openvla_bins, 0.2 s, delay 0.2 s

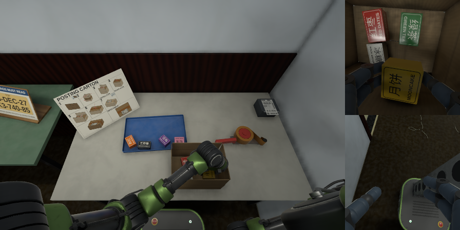R 285 599 611, -1 94 33, -97 6 -23, 67, tips 0 -43 145, 12 41 146, -12 41 147. L 176 277 804, -14 57 81, 99 8 12, 52, tips 0 35 145, 12 -34 147, -12 -34 147. Base. Head 0 55. Camera 959, 0 -57 -82

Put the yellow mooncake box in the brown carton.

128 128 128 128 128 128 138 128 128 128 128 128 128 128 128 128 127 140 146 128 128 128 75 128 128 128 128 128 128 128 128 128 128 128 128 128 128
